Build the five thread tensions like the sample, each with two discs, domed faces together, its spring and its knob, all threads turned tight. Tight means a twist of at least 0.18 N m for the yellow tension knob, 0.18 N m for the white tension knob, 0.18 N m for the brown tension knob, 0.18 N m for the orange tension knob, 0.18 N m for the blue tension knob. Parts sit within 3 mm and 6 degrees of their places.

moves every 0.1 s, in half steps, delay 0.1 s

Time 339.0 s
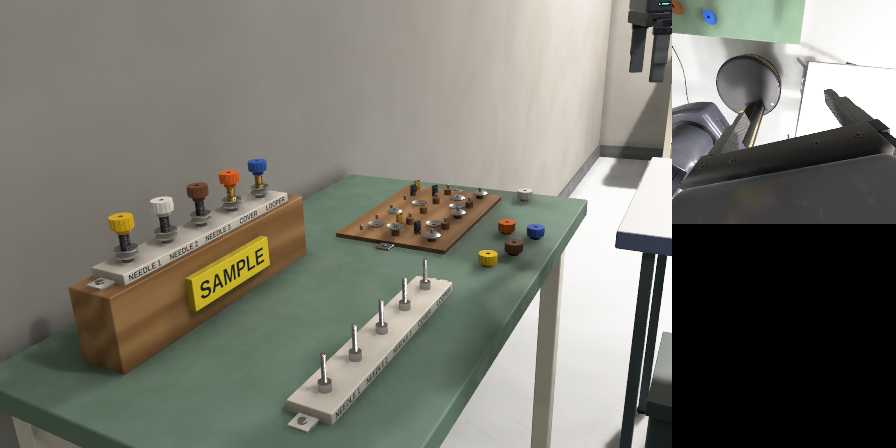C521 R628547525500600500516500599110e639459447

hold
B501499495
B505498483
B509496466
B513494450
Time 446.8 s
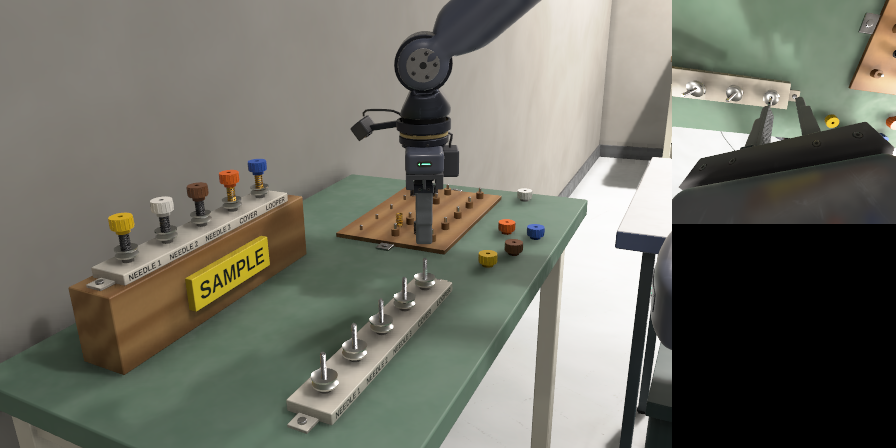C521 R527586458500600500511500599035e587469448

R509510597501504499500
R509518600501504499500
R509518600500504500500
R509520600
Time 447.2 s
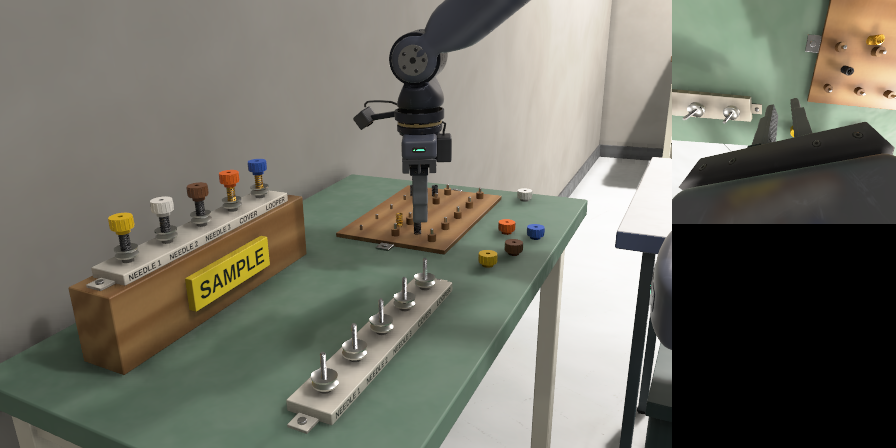C521 R528588480501600500514500599022e587471457

R508520596501504501500
R508522588
R509522572501504499500
R507522548
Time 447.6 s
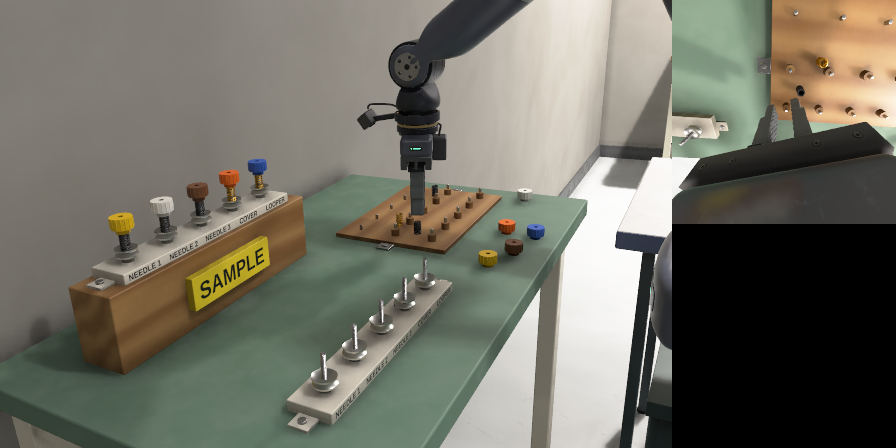C521 R530593500500600499516501599022e584476468

R503518528501502501500
R502510513
hold
hold
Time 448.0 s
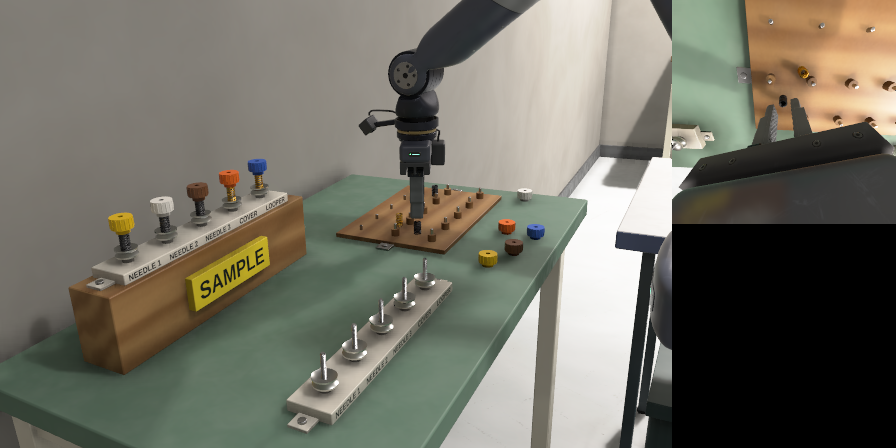C521 R530596505500600500518500598022e583479473

hold
hold
hold
R503498497
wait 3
R501518499
R501534499
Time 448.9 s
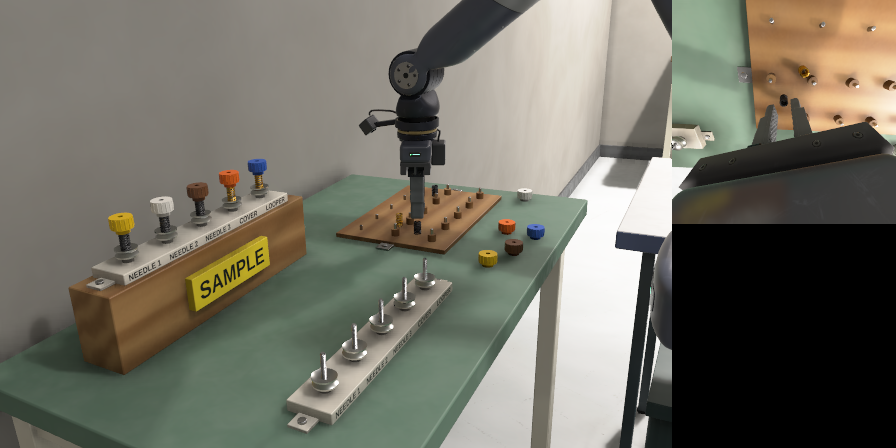C521 R530596505500600500518500598022e583479473

R500532500
R501516501
R503506500
hold
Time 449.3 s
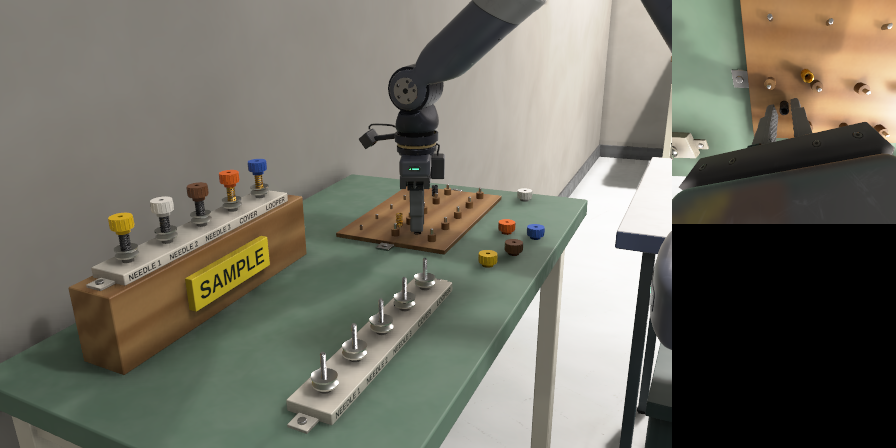C521 R530602505500600500518500598022e580482474

hold
R501498499500500500486
hold
hold
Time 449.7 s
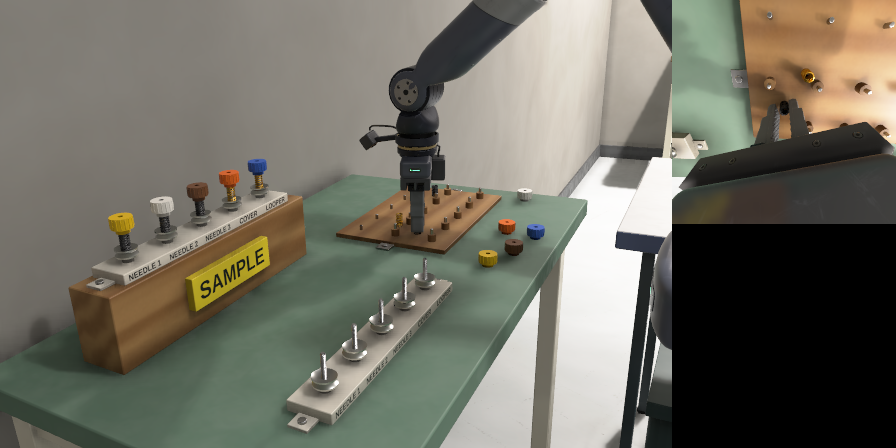C521 R530602505500600500518500598013e580482474

hold
hold
R501500501500500500495
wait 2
R503490500
R500480494
R491472466
